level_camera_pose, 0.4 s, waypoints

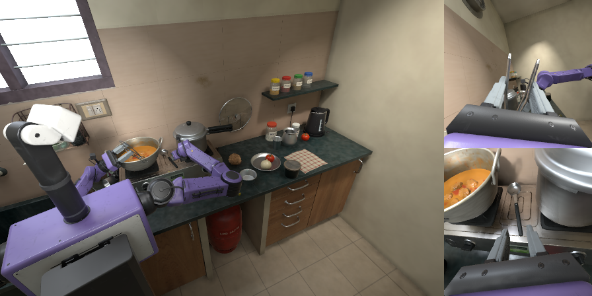R -311 745 1048, -45 67 59, 80 0 61, 36. L -509 582 903, 81 -39 43, 57 37 -73, 49. Base. Camera 974, -3 55 83, 100 5 0
R422686512455567559580500561036 L373646476581461543557537427049 B500500500

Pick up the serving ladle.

R421689515455567559580500561036 L373646476581461543557538427039
